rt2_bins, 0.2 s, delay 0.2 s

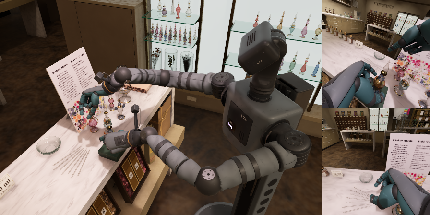R 606 -310 1087, 48 30 -82, 54 -84 0, 13, tips 15 27 124, 15 67 125, 6 43 74, -10 40 66, -21 39 59. L 529 -239 998, 0 -77 -64, -100 1 0, 35, tips 15 -13 124, 15 -81 125, 6 -44 74, -10 -40 64, -22 -39 58. Camera 626 526 1727, -30 -73 -61, -93 38 0

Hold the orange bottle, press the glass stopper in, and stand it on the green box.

0 128 128 128 128 128 128 220 128 128 128 128 128 128 128 128 128 128 128 128 128 128 128 128 146 141 128 128 128 162 128 128 128 128 128 128 128 128 128 128 128 129 128 128 128
